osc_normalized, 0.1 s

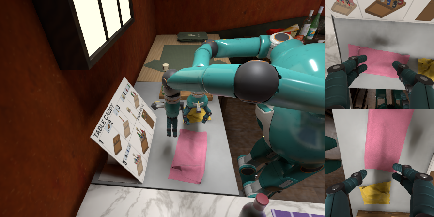R 430 48 127, -1 0 -100, 100 9 -1, 56, tips 0 -37 145, 12 36 146, -12 35 146. L 530 135 156, -1 -1 -100, 0 -100 1, 56, tips 0 37 145, 12 -36 147, -12 -36 147. Base. Camera 485 718 711, 11 -78 -61, -99 -11 -4

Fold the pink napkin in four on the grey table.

[-0.022, 0.017, 0.008, 0.000, 0.000, 0.116, 0.11, 0.000, 0.000, 0.000, 0.000, 0.000, 0.000, 0.000, 0.000, 0.000, 0.000, 0.000, 0.000, 0.000, 0.000, 0.000, 0.11, 0.000, 0.000, 0.000, 0.000, 0.000, 0.000, 0.000, 0.000, 0.000, 0.000, 0.000, 0.000]
